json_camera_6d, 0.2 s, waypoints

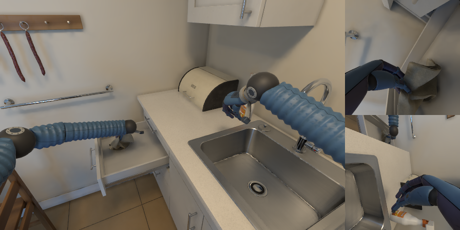R 274 5 714, 39 55 74, -67 -38 64, 18, tips 15 25 144, 23 58 142, 6 58 142, -11 58 138. L -359 157 1156, -39 73 56, 39 68 -62, 2, tips 15 -35 143, 23 -52 142, 7 -51 143, -11 -46 138. Camera 1457, 0 -86 -51
{"right": {"position": [0.274, 0.005, 0.714], "rotation": [-0.627, 0.748, -0.218, -0.673, -0.379, 0.636], "gripper": 0.018, "thumb": [0.015, 0.025, 0.144], "index": [0.023, 0.058, 0.142], "middle": [0.006, 0.058, 0.142], "ring": [-0.011, 0.058, 0.138]}, "left": {"position": [-0.359, 0.157, 1.156], "rotation": [0.836, 0.027, 0.548, 0.387, 0.680, -0.623], "gripper": 0.002, "thumb": [0.015, -0.035, 0.143], "index": [0.023, -0.052, 0.142], "middle": [0.007, -0.051, 0.143], "ring": [-0.011, -0.046, 0.138]}}

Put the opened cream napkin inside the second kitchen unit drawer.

{"right": {"position": [0.274, 0.005, 0.714], "rotation": [-0.628, 0.747, -0.218, -0.672, -0.380, 0.635], "gripper": 0.018, "thumb": [0.014, 0.025, 0.144], "index": [0.023, 0.059, 0.142], "middle": [0.006, 0.058, 0.142], "ring": [-0.011, 0.058, 0.137]}, "left": {"position": [-0.352, 0.177, 1.150], "rotation": [0.836, 0.027, 0.548, 0.387, 0.678, -0.624], "gripper": 0.000, "thumb": [0.015, -0.041, 0.143], "index": [0.022, -0.047, 0.141], "middle": [0.006, -0.048, 0.141], "ring": [-0.011, -0.045, 0.138]}}
